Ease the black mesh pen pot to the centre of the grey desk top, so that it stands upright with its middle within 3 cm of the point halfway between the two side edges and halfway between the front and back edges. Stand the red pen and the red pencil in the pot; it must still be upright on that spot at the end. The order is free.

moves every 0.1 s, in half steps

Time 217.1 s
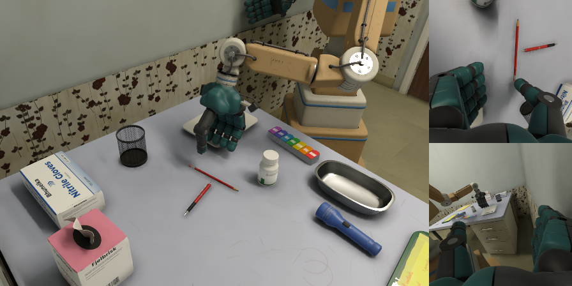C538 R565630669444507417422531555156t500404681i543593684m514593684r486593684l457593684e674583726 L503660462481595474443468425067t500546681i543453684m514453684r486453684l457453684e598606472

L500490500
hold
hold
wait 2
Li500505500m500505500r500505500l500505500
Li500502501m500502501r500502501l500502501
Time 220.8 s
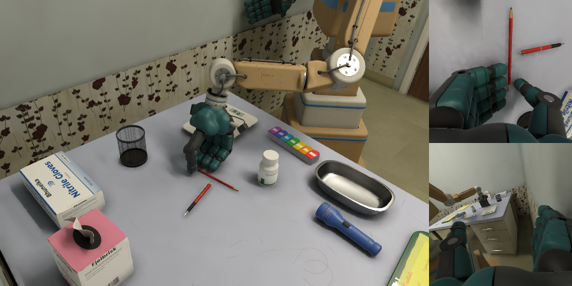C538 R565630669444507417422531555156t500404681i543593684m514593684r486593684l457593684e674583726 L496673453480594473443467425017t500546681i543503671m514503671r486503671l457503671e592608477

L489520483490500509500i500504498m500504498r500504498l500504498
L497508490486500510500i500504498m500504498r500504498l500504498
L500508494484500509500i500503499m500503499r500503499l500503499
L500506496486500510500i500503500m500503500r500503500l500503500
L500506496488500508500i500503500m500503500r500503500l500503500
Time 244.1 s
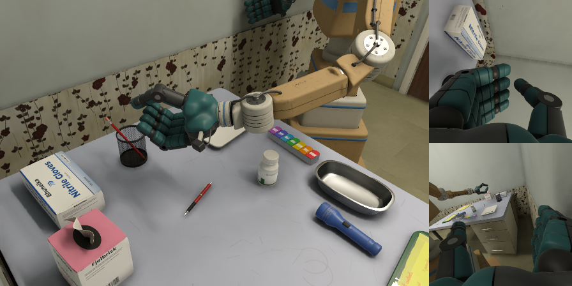C538 R565630669445507417422531555156t500404681i543593684m514593684r486593684l457593684e674583726 L464622433403520516479402494010t500545681i543509668m514509668r486509668l457509668e599591461

L544554504479520477500
L549558501481520476500
L552558498483520472500
L558560494482518470500
L563558492483516470500
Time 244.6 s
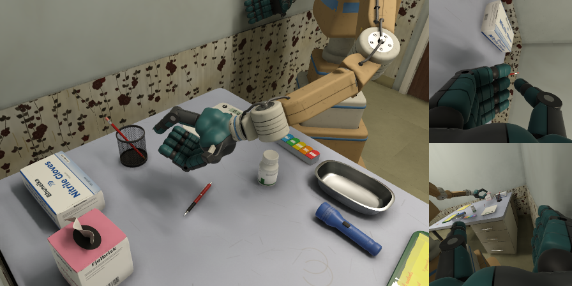C538 R565630669445507417422531555156t500404681i543593684m514593684r486593684l457593684e674583726 L479641432416547527456412517010t500545681i543509668m514509668r486509668l457509668e601588459

L566560489483516470500
L570558486486516469500
L575556481487514467500
L581552479487512465500
L581548479487510465500
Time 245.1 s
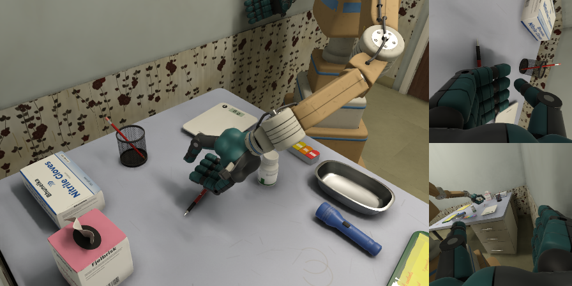C538 R565630669445507417422531555156t500404681i543593684m514593684r486593684l457593684e673583726 L500658426438573528436432535010t500545681i543509668m514509668r486509668l457509668e602587458

L577540478490508469500
L570532479491506473500
L558522483493506478500
L543514488496504483500
L521504495497502490500
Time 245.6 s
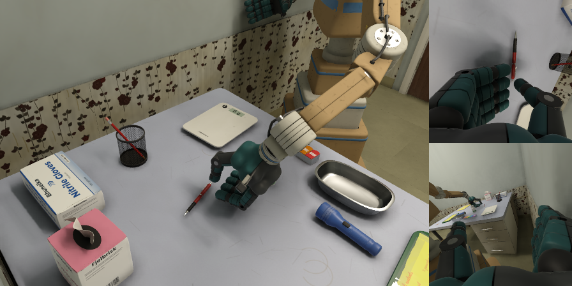C538 R565630669445507417422531555156t500404681i543593684m514593684r486593684l457593684e673583726 L515667421456586525426449543010t500545681i543509668m514509668r486509668l457509668e603585457

hold
hold
hold
hold
L499496504
hold
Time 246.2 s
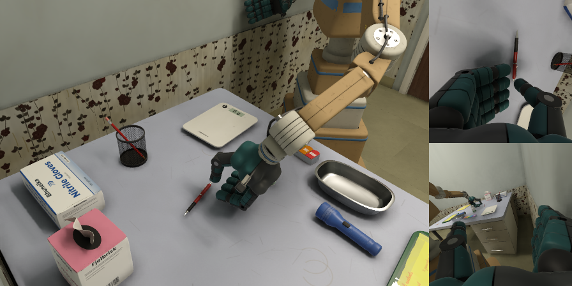C538 R565630669445507417422531555156t500404681i543593684m514593684r486593684l457593684e673583726 L515667421456586525425449543010t500545681i543509668m514509668r486509668l457509668e603585457

hold
L486508510
L472520517
L467524520
L472522517
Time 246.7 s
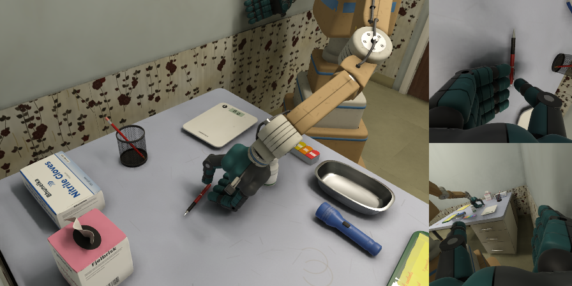C538 R565630669445507417422531555156t500404681i543593684m514593684r486593684l457593684e673583726 L509672424456586526425449543010t500545681i543509668m514509668r486509668l457509668e597589461

L480522514
R504498501 L485520511
L485510511
L482504513
L486500510i500499500m500499500r500499500l500499500
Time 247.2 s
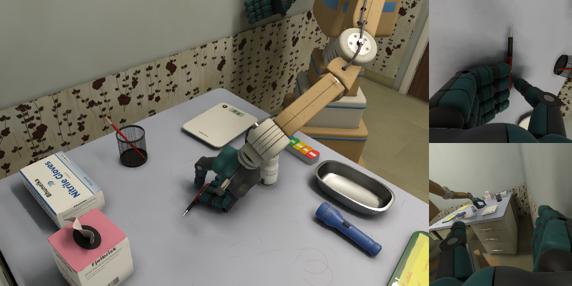C538 R565630669445507417422531555156t500404681i543593684m514593684r486593684l457593684e674583726 L504676427456586525425449543010t500545681i543510668m514510668r486510668l457510668e589591465

L488500510i500498500m500498500r500498500l500498500
Li500497501m500497501r500497501l500497501
Li500496502m500496502r500496502l500496502
Li500496503m500496503r500496503
Ll500496503
Lt500490500i500499502m500499502r500499502l500499502
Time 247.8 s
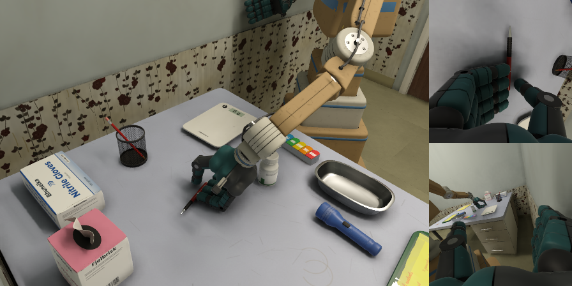C538 R565630669445507417422531555156t500404681i543593684m514593684r486593684l457593684e674583726 L502676428456586525425449543012t500545681i543508668m514508668r486508668l457508668e588591465

Lt500493501i500500501m500500501r500500501l500500501
Lt500493502i500501501m500501501r500501501l500501501
Lt500493501
Lt500492501i500500501m500500501r500500501l500500501
Lt500491500i500499501m500499501
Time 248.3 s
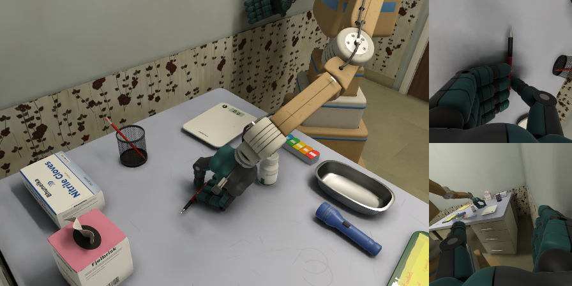C538 R565630669445507417422531555156t500404681i543593684m514593684r486593684l457593684e674583726 L502676428456586525425449543002t500537682i543509668m514509668r486509668l457509668e588591465

Lt500491499i500498500m500498500r500498500l500498500
Lt500491499
Li500497499m500497499r500497499l500497499
L506502502i500498499m500498499r500498499l500498499
Li500500499m500500499r500500499l500500499
